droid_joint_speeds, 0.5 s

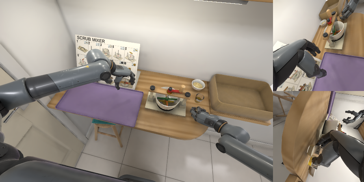R joints 12 62 -59 95 50 14 -70, 557 -266 36, 87 -2 -49, 3 100 1, 39, tips 17 18 124, 26 73 125, 6 75 125, -13 40 61. L joints 34 63 -50 112 64 -48 4, 561 166 170, -2 0 -100, -68 73 1, 62, tips 16 -7 123, 27 -86 125, 6 -86 125, -13 -40 66. Torso joints 809. Base. Head 11 53. Camera 123 15 716, 59 12 -80, 20 -98 0

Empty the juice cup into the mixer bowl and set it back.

[-0.15, 0.16, 0.29, 0.39, 0.02, -0.29, 0.04, 0.75, 0.000, 0.000, 0.000, 0.000, 0.000, 0.000, 0.000, 0.000, 0.000, 0.000, 0.001, -0.006, 0.00, 0.00, 0.00, 0.00, 0.00, 0.00, 0.00, 0.35, 0.000, 0.000, 0.000, 0.000, 0.000, 0.000, 0.000, 0.000, 0.000, 0.000, 0.000, 0.000, 0.000, 0.000, 0.000, 0.000, 0.00, 0.00]
